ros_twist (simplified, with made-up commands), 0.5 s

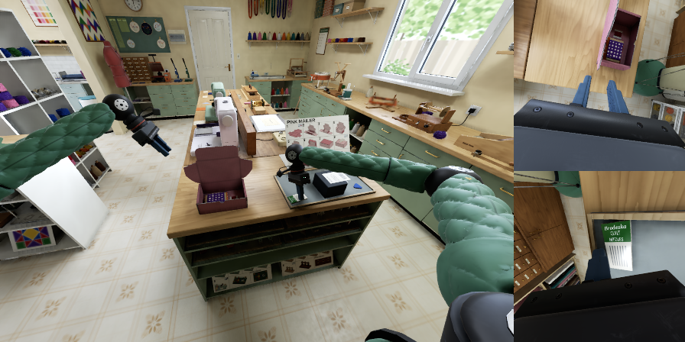R 655 -365 39, -46 -7 -88, 87 13 -47, 0. L 843 191 261, -6 -50 -87, -100 5 3, 30. Base. Head -14 36. Camera 150 -23 620, 78 -20 -60, -24 -97 0

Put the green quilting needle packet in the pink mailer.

right_twist: {linear: {x: 0.035, y: 0.006, z: 0.007}, angular: {x: 0.10, y: -0.70, z: 0.00}}
right_gripper: {position: 0.041}
left_twist: {linear: {x: -0.001, y: 0.000, z: 0.000}, angular: {x: 0.00, y: 0.00, z: 0.00}}
left_gripper: {position: 0.030}
cmd_vel: {linear: {x: 0.000, y: 0.000}, angular: {z: 0.000}}
head: {pan: 0.00, tilt: 0.00}
